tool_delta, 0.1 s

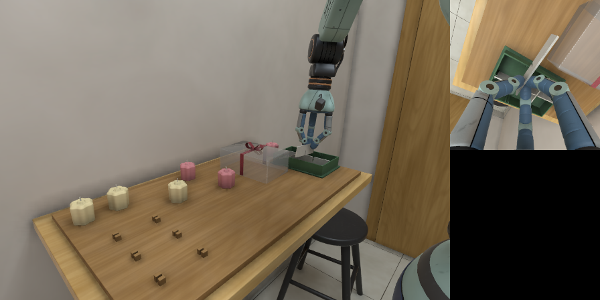R 241 210 720, -8 100 -6, -72 -1 70, 0, tips 0 -9 147, 6 5 146, -6 5 146. Base. Camera 1086, 0 30 95, 100 0 0

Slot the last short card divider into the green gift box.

R453504499500499500499t500510495i488492492m512492492
